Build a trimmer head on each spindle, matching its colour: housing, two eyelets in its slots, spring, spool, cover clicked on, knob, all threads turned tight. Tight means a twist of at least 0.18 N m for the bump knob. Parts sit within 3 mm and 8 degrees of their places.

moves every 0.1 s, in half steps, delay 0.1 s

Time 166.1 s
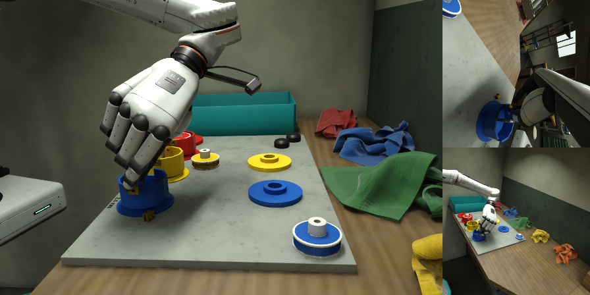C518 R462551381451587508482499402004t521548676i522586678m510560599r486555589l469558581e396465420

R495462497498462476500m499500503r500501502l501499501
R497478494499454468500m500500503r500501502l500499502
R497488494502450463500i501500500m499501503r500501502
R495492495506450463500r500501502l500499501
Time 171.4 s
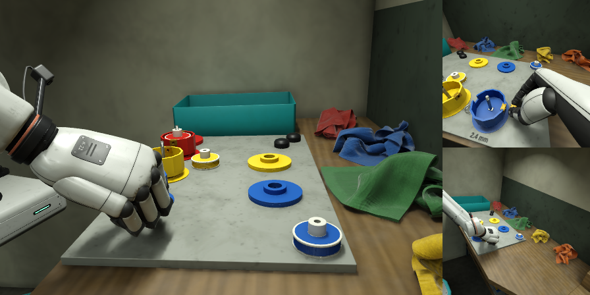C518 R466566375510587549598499481000t521551677i523579678m509562605r486557593l470556584e366455405

Rt501507499i501494499m500500495r500500496l501501496
Rm500500495r500500496l501501496
R500496500m500500496r500500496
R500486500m500500496r500501496l500501497
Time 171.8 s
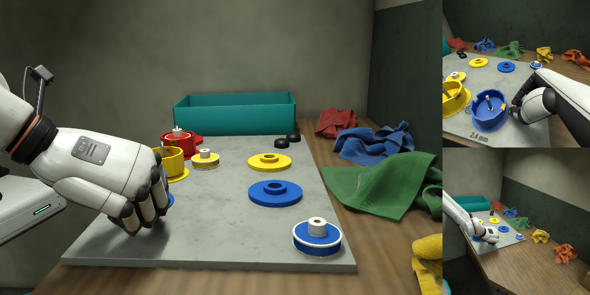C518 R466566375510587549598499481000t522552677i523579679m509562598r486557587l470557578e366455405

R498472500m500500496r500501497l500501497
R498452502500498500500
R499436506498492500500t501506498m500501497r499502498l500501498
R501428518496470501500
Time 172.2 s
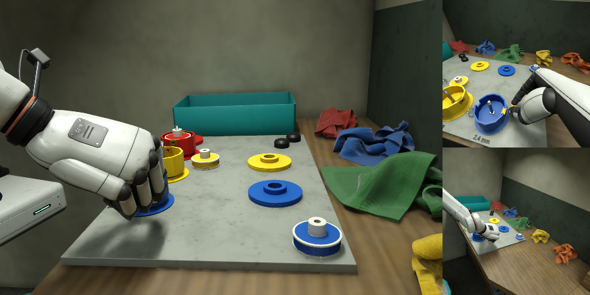C518 R466556375509587549599499484000t521552677i523579679m509562593r486558583l470558575e363453409

R501432532492448501500
R502448538490436502500m500501499r500502498
R500462542490430500500
R499474545491428497500
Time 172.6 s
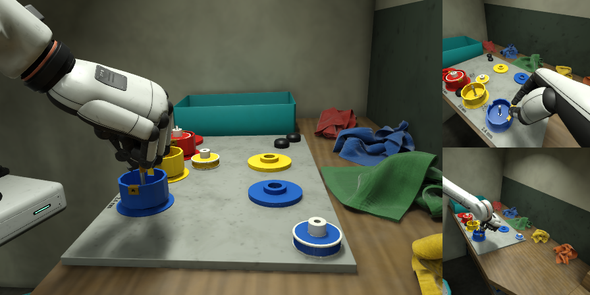C518 R465544383489591540596500528000t521552677i523579679m509564592r486560582l469559574e368455407

R499482547491426497500
R499490547493426497500
R497496547493426495500
R495502547495428493500
